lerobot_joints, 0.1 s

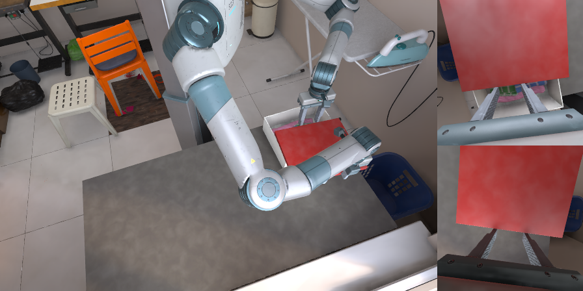R joints 52 40 -68 96 -117 88 109, 589 -244 139, -2 3 -100, 85 53 0, 71. L joints 66 17 -98 110 61 -82 38, 456 -8 137, 2 -3 -100, -85 -53 -1, 61. Torso joints 828. Base. Camera 383 -759 1048, -24 48 -85, 94 34 -7
{"right_j1.pos": 52.3, "right_j2.pos": 40.0, "right_j3.pos": -67.7, "right_j4.pos": 95.9, "right_j5.pos": -116.6, "right_j6.pos": 88.4, "right_j7.pos": 108.6, "right_grip.pos": 55, "left_j1.pos": 65.8, "left_j2.pos": 17.1, "left_j3.pos": -98.4, "left_j4.pos": 109.8, "left_j5.pos": 61.0, "left_j6.pos": -82.5, "left_j7.pos": 38.0, "left_grip.pos": 47, "t1.pos": 828.4, "forward.pos": 0.0, "left.pos": 0.0, "turn_left.pos": 0.0}

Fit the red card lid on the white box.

{"right_j1.pos": 52.0, "right_j2.pos": 38.3, "right_j3.pos": -68.1, "right_j4.pos": 97.3, "right_j5.pos": -116.3, "right_j6.pos": 89.3, "right_j7.pos": 110.4, "right_grip.pos": 55, "left_j1.pos": 65.1, "left_j2.pos": 19.6, "left_j3.pos": -98.4, "left_j4.pos": 113.3, "left_j5.pos": 59.4, "left_j6.pos": -82.2, "left_j7.pos": 40.0, "left_grip.pos": 47, "t1.pos": 828.5, "forward.pos": 0.0, "left.pos": 0.1, "turn_left.pos": 0.0}
